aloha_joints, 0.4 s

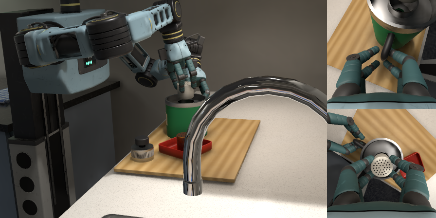R joints 98 24 -85 111 -90 88 -39, 408 5 170, 17 12 -98, 59 -81 0, 30, tips 19 -22 131, 19 24 131, -19 23 131, -19 -22 131. L joints 12 43 -17 130 -111 81 -114, 412 112 76, 23 -60 -76, -94 -35 0, 8, tips 18 12 131, 19 -12 131, -19 -12 131, -19 12 131. Torso joints 737. Camera 790 -1295 473, -32 91 -27, 95 32 -4
[0.212, 0.742, -0.294, 2.265, -1.939, 1.421, -1.994, 0.07, 0.018, 0.012, 0.131, 0.019, -0.012, 0.131, -0.019, -0.012, 0.131, -0.019, 0.012, 0.131, 1.705, 0.425, -1.476, 1.942, -1.567, 1.535, -0.674, 0.27, 0.019, -0.022, 0.131, 0.019, 0.024, 0.131, -0.019, 0.023, 0.131, -0.019, -0.022, 0.131, 0.737]

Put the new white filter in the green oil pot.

[0.212, 0.742, -0.294, 2.265, -1.939, 1.421, -1.994, 0.07, 0.018, 0.012, 0.131, 0.019, -0.012, 0.131, -0.019, -0.012, 0.131, -0.019, 0.011, 0.131, 1.704, 0.408, -1.487, 1.926, -1.571, 1.543, -0.676, 0.13, 0.019, -0.014, 0.128, 0.020, 0.010, 0.127, -0.018, 0.010, 0.127, -0.018, -0.009, 0.127, 0.737]
